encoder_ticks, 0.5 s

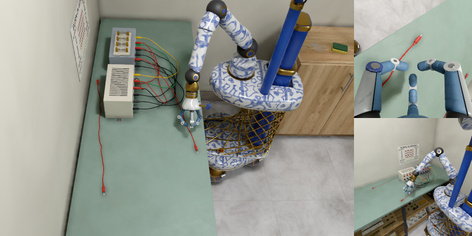R joints -15 36 38 115 21 15 -11, 335 438 68, -6 56 -83, 82 50 27, 22, tips 0 -19 133, 17 9 133, -17 10 132. Torso joints 487. Base. Camera 438 1528 1397, -2 -65 -76, -100 -6 7
1880,2460,2484,3353,2282,2216,1919,22,0,-19,133,17,9,133,-17,10,132,487,0,0,2048

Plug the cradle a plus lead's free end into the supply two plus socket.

1757,2517,2434,3249,2226,2285,1926,22,0,-20,133,17,9,133,-17,10,133,487,0,0,2048
